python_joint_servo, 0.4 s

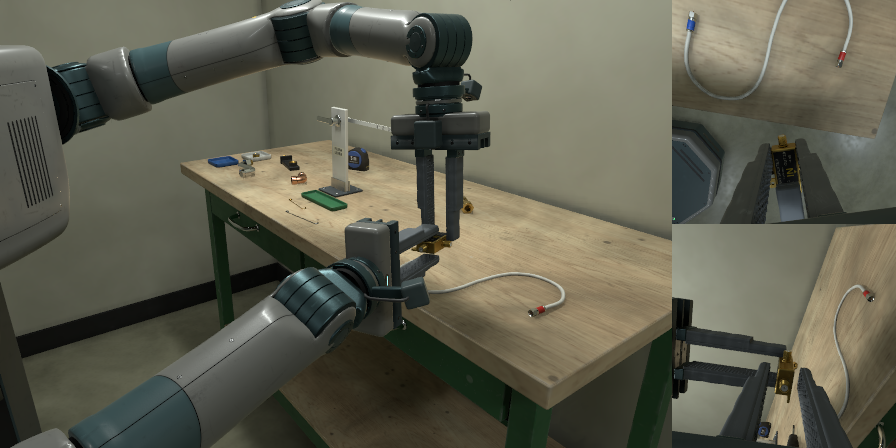R joints 59 31 -66 98 -91 14 -121, 715 67 131, 43 90 -8, 7 -12 -99, 32. L joints 107 22 -105 74 109 -78 114, 732 104 140, 7 -12 -99, 90 -41 11, 27. Torso joints 638. Camera 717 -598 417, -18 92 -36, 98 19 -2
right.servo_j([1.025, 0.549, -1.159, 1.709, -1.597, 0.251, -2.107])
right.gripper.move(0.032)
left.servo_j([1.860, 0.383, -1.833, 1.287, 1.895, -1.363, 1.990])
left.gripper.move(0.027)
torso.move(0.638)

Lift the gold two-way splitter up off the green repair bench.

right.servo_j([1.027, 0.551, -1.160, 1.710, -1.597, 0.253, -2.104])
right.gripper.move(0.000)
left.servo_j([1.860, 0.383, -1.833, 1.285, 1.896, -1.364, 1.989])
left.gripper.move(0.000)
